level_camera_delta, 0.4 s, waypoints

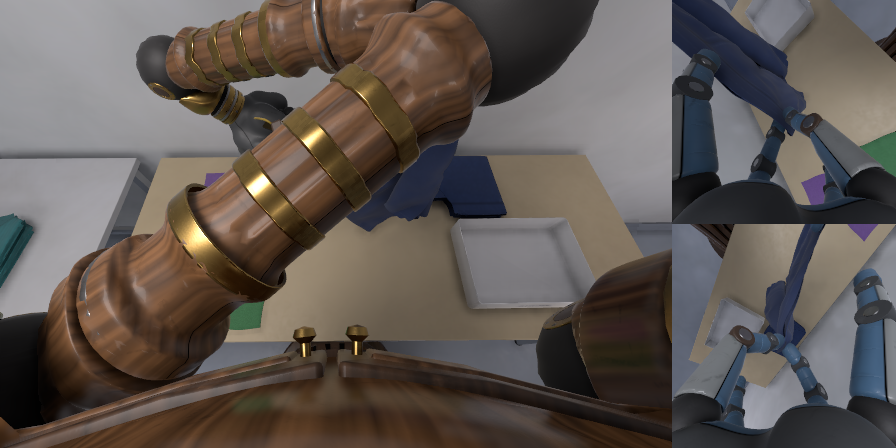R 223 239 446, -9 100 1, 21 1 98, 0, tips 0 -11 173, 122 0 175, 1 9 172, -116 0 177. L -53 452 400, 67 74 6, 8 1 -100, 0, tips 0 11 183, 116 0 177, 0 -8 183, -116 0 177. Base. Camera 1704, 0 88 47, 100 0 0

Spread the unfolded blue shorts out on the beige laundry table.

R518524492501492503500t500518487i500500499m499475480r500500500 L481469501499502515500t500461472i500500500m500552459r500500500 B500500500
